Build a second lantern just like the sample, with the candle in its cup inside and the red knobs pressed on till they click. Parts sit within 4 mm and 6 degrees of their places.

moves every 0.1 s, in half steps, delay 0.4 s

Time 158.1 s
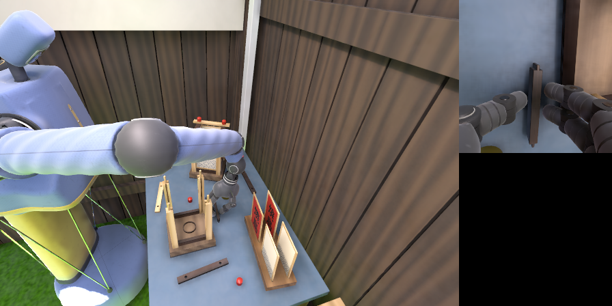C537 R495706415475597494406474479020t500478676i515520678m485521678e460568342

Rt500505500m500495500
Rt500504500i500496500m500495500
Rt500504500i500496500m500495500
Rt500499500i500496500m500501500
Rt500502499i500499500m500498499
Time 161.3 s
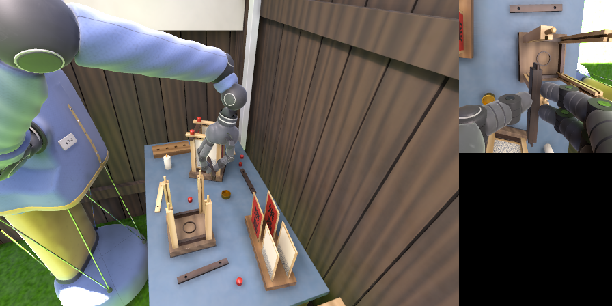C537 R488632402476597493407475475007t500484676i515515677m485514678e427516337

R497502502498500501500
hold
hold
hold
R497502502500498500500
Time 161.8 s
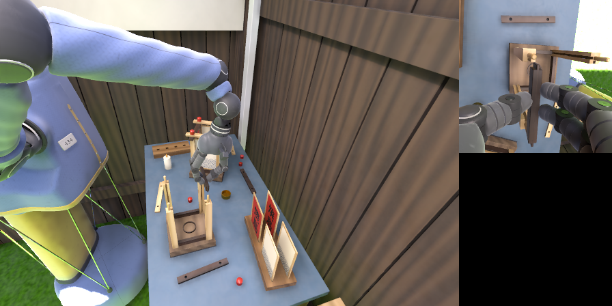C537 R484636393476597492408474471007t500484676i515515677m485514678e424517330

R497506502
R497508502
R497508502
R497508502
R497508502
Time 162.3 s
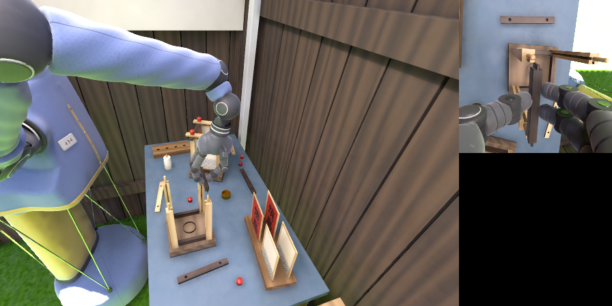C537 R484636392475597492408474471007t500484676i515515677m485514678e424517331

R497508502
R497508502
R498508501
R499508503
R498508504e506504501
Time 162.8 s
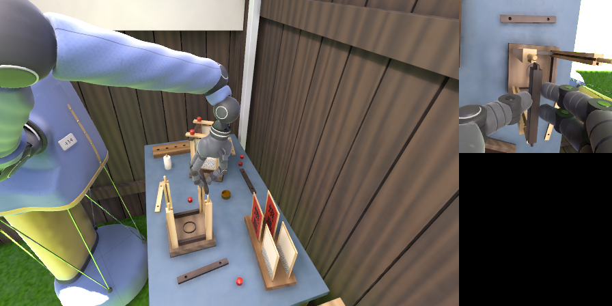C537 R484639392475597492408474471007t500484676i515515677m485514678e425518330

R497508502
R498508501
R498508501
hold
hold
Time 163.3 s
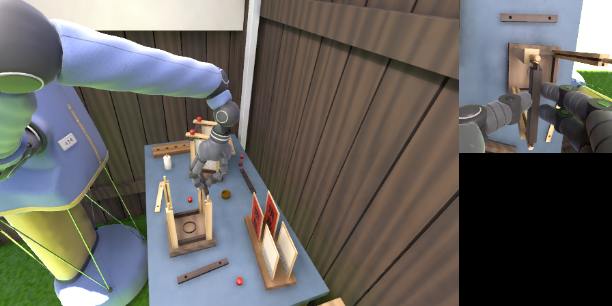C537 R484642392475596492408474471007t500484676i515515677m485514678e426520330

hold
hold
hold
hold
R498496504
hold
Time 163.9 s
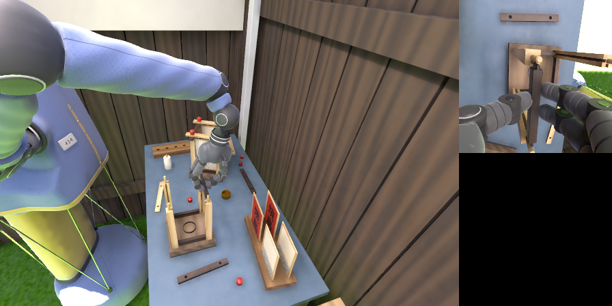C537 R484644392475597492408474471007t500484676i515515677m485514678e427520329

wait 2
R497500502
R498502504
R499502506
R498502504
R497502502
R498504501
R498504501
